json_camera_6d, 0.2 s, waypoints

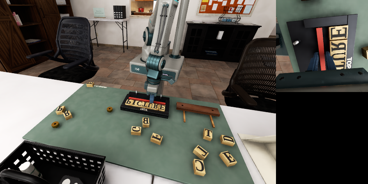R 78 48 691, -1 82 57, -24 55 -80, 20. Base. Camera 476, 1 -82 -57
{"arm": {"position": [0.078, 0.048, 0.691], "rotation": [0.970, 0.151, -0.192, -0.243, 0.554, -0.796], "gripper": 0.020}, "base": [0.000, 0.000, 0.000]}

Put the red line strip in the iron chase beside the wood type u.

{"arm": {"position": [0.077, 0.037, 0.685], "rotation": [0.970, 0.150, -0.190, -0.242, 0.554, -0.797], "gripper": 0.020}, "base": [0.000, 0.000, 0.000]}
